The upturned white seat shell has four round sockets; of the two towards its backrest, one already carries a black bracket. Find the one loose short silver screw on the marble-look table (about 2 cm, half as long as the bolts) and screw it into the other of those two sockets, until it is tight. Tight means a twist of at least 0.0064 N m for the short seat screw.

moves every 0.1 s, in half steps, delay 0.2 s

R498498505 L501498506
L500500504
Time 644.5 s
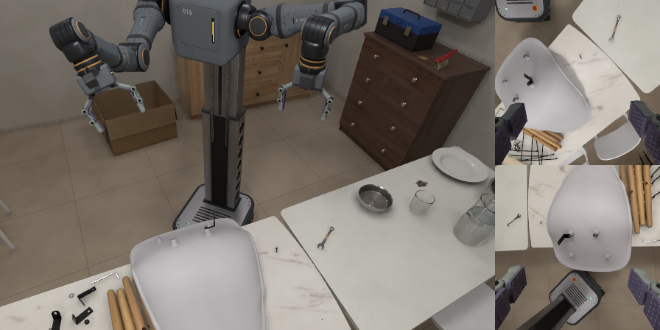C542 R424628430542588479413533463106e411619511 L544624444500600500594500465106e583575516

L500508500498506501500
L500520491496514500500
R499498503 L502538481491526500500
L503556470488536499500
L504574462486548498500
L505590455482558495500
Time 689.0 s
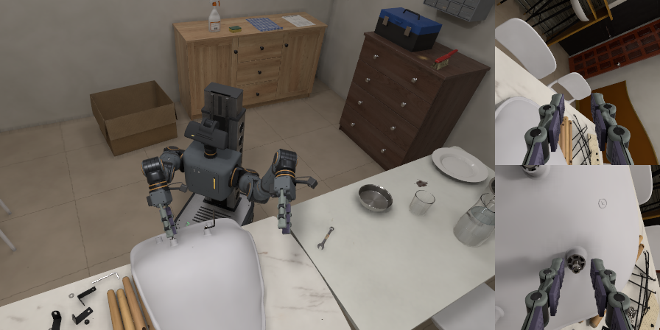C542 R446735422532568434498431428030e420754516 L536688396493525403458412480030e525746484

R500498504459408591500
R500498504459408589500
R499498503459408589500
R497498504457408590500
R497498504458408592500
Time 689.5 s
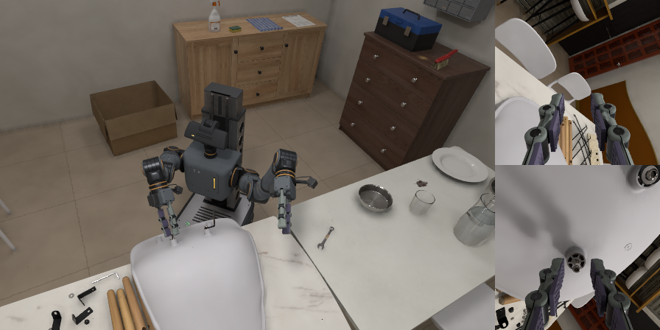C542 R446735422532568434585448488030e420754516 L536688396493525403458412480030e525746484

R498498505458408592500
R499500503458408592500
R500500504457408590500
R499500503457408590500
R499498503459408589500
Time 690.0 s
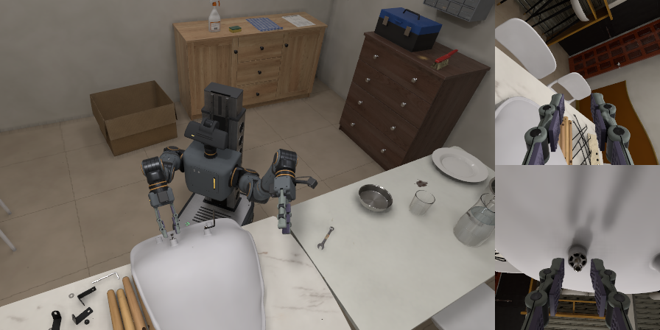C542 R446735422532568434584511552030e420754516 L536688396493525403458412480030e525746484

R499496503458408592500
R500496504458408592500
R499498503457408590500
R499500503459408589500
R499500503457408590500
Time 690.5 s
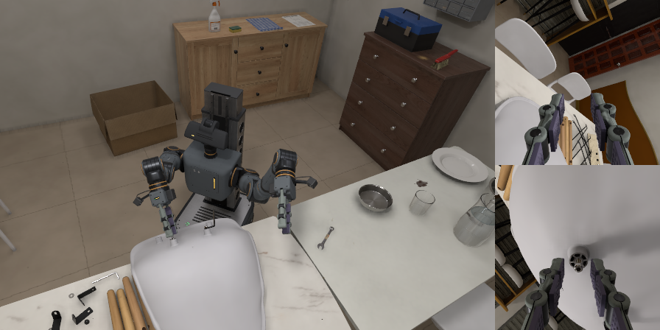C542 R446735422532568434507568573030e420754516 L536688396493525403458412480030e525746484

R497498504457408590500
R499498503457408590500
R499498503458408592500
R500498504459412586500
R500498504471438560500
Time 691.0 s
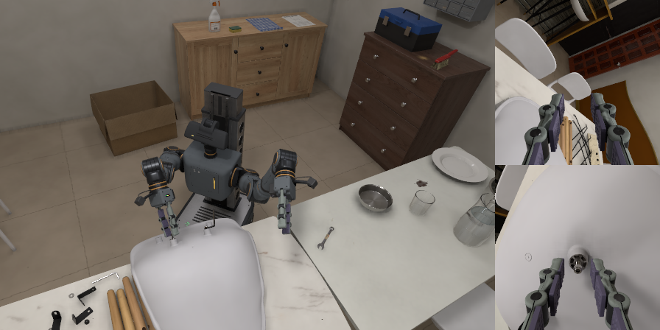C542 R446735422532568434417554516030e420754516 L536688396493525403458412480030e525746484

hold
hold
hold
hold
R499498503500500500500
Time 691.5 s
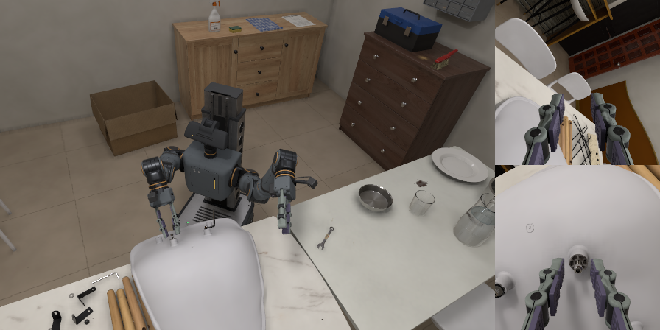C542 R446735422532568434406531486030e420754516 L536688396493525403458412480030e525746484

hold
R497498504500500500478
hold
R498498505507516483500
R497498504520546455500
R499498503532574429500
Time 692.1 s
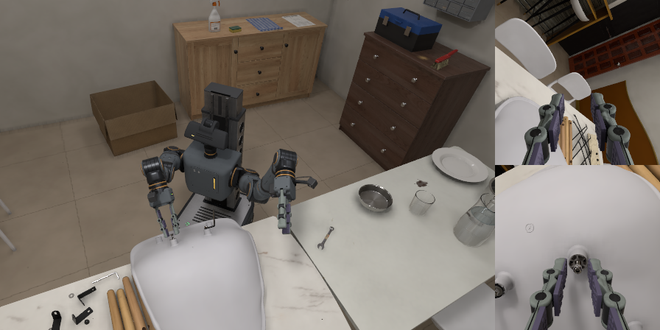C542 R446735422532568434406531486018e420754516 L536688396493525403458412480030e525746484

R499498503539588415500
R499498503541592411500
R499498503542592408500
R499498503542592408500
R499498503541592409500
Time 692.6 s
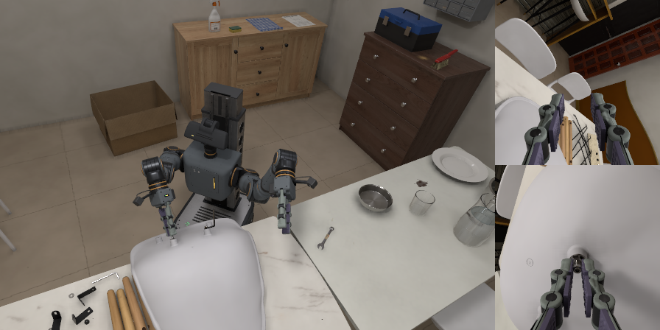C542 R446735422532568434453572551009e420754516 L536688396493525403458412480030e525746484

R501496502541592411500
R501496502541592411500
R501496502541592409500
R501496502541594409500
R501496502541594409500
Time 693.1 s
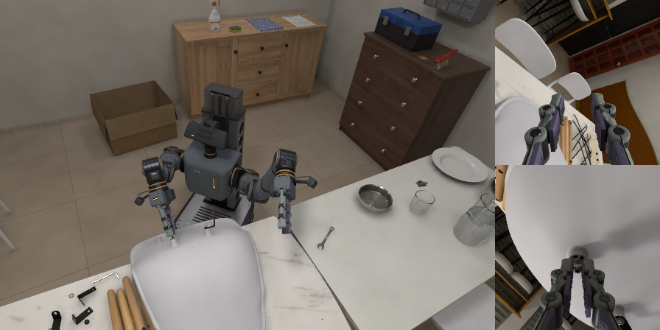C542 R446735423532569435537555575009e420754516 L536687396493525403458412480030e525746484

R501496502541594409500
R500496500541592409500
R498496501540592408500
R498496501540592408500
R498496501541594409500
